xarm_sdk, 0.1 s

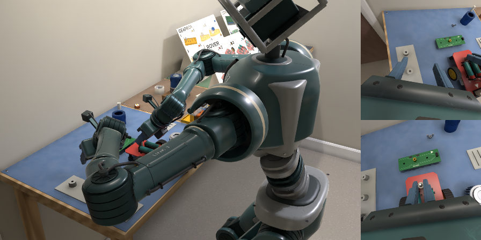R 447 36 83, 64 0 -77, 0 -100 -1, 14. L 452 248 130, 62 -27 -74, -41 -91 -1, 66. Base. Camera -257 911 745, 47 -75 -47, -85 -52 0
right.set_servo_cartesian([446.5, 35.5, 83.3, -179.6, -39.7, -0.4])
right.set_gripper_position(105)
left.set_servo_cartesian([451.9, 247.7, 130.3, -179.3, -42.4, -25.0])
left.set_gripper_position(508)
base.move(0.0, 0.0, 0.0)

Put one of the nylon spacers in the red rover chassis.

right.set_servo_cartesian([446.5, 35.5, 77.3, -179.6, -39.7, -0.4])
right.set_gripper_position(50)
left.set_servo_cartesian([451.8, 247.9, 130.4, -179.2, -42.4, -25.0])
base.move(0.0, -0.1, 0.0)
